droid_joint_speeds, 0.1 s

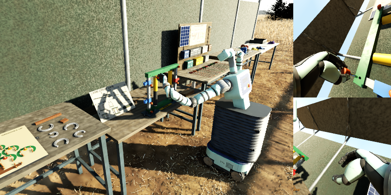R joints 38 61 64 124 137 -87 36, 376 -330 467, 56 69 -47, 39 27 88, 33, tips 13 16 104, 20 62 105, 5 62 105. L joints 50 56 73 67 127 -91 -63, 514 659 396, 100 2 -3, -3 50 -87, 13, tips 13 -26 104, 21 -51 105, 5 -51 105. Torso joints 100. Base. Camera -469 1794 883, 64 -65 -41, -71 -70 -2

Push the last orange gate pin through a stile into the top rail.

[0.00, 0.00, -0.01, 0.00, 0.00, 0.00, 0.00, 0.59, 0.000, 0.000, 0.000, 0.000, 0.000, 0.000, 0.000, 0.000, 0.000, 0.21, 0.00, -0.08, -0.29, 0.06, -0.06, -0.23, 1.00, 0.000, 0.000, 0.000, 0.000, 0.000, 0.000, 0.000, 0.000, 0.000, 0.000, 0.000, 0.000, 0.00]
